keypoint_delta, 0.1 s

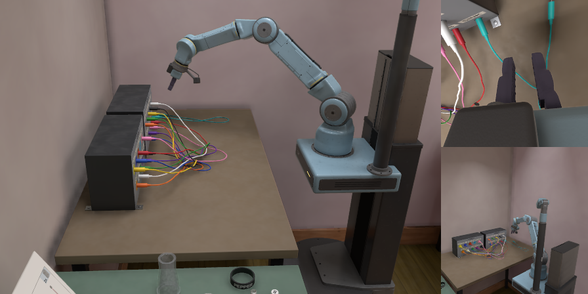R -206 581 1827, -42 91 3, 8 0 100, 20. Base. Camera 748, 1 43 90, 100 -1 0

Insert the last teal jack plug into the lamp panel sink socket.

R510510542498500507503500506 B500500500
